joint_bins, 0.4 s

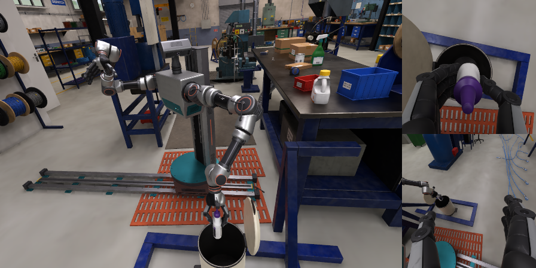R joints 87 25 -34 122 87 -89 122, 507 -17 1115, 35 75 -56, 89 -45 -4, 126, tips 0 -75 145, 23 74 147, 0 74 147, -23 74 147. L joints 42 97 -87 94 -120 33 -15, 329 700 505, 24 32 -92, 80 -60 1, 35, tips 0 25 144, 23 -24 146, 0 -27 147, -23 -25 146. Torso joints 445. Base. Camera 702 1188 1327, -49 -73 -49, -80 59 -8

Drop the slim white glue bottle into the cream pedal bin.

128 128 128 128 128 128 128 255 128 128 128 128 128 128 128 128 128 128 128 128 109 91 113 88 101 99 160 41 128 128 128 128 128 128 128 128 128 128 128 128 128 128 128 128
